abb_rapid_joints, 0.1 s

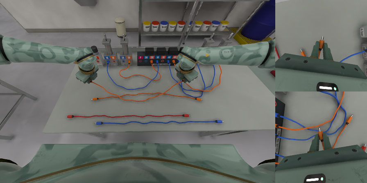R joints 101 43 -114 106 -144 101 -81, 499 -283 86, 18 -36 -92, -89 -46 1, 14. L joints 107 42 -122 107 -138 96 -75, 494 293 85, 16 38 -91, 90 -43 -1, 14. Torso joints 320. Base. Head 0 58. Camera 142 0 521, 53 0 -85, 0 -100 0
T_ROB_R: MoveAbsJ [101.5,42.9,-114.0,106.3,-143.7,100.9,-80.8], vmax, fine, tool0;
T_ROB_R: g_MoveTo 14.5;
T_ROB_L: MoveAbsJ [107.0,41.8,-122.0,106.7,-138.2,95.6,-75.3], vmax, fine, tool0;
T_ROB_L: g_MoveTo 14.5;
Set_torso [320.0];
Set_base [0.0,0.0,0.0];
Set_head [0.0,58.1];

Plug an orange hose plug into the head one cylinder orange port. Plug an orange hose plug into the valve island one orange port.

T_ROB_R: MoveAbsJ [102.3,39.7,-113.3,100.3,-141.2,95.8,-90.8], vmax, fine, tool0;
T_ROB_R: g_MoveTo 0.2;
T_ROB_L: MoveAbsJ [107.5,39.2,-120.9,101.4,-136.2,90.6,-84.9], vmax, fine, tool0;
T_ROB_L: g_MoveTo 0.5;
